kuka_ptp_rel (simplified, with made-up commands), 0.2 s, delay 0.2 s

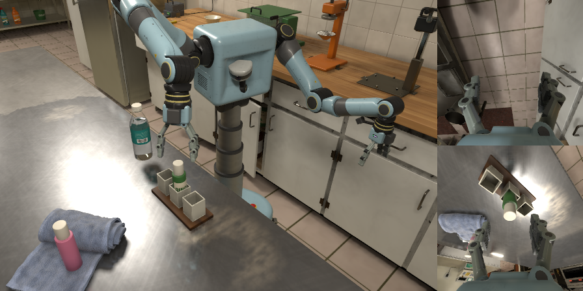R joints -18 138 95 124 -56 49, 494 -513 1122, 19 -17 -97, 64 77 -1, 76. L joints 53 0 63 0 -115 0, 613 241 897, -2 0 -100, 0 100 0, 104. Torso joints 420. Camera 1167 -807 1642, -70 45 -55, 53 85 1

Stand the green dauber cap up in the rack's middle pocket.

R: PTP_REL {A1 0.39, A2 0.52, A3 -0.52, A4 0.83, A5 -0.68, A6 -0.59}
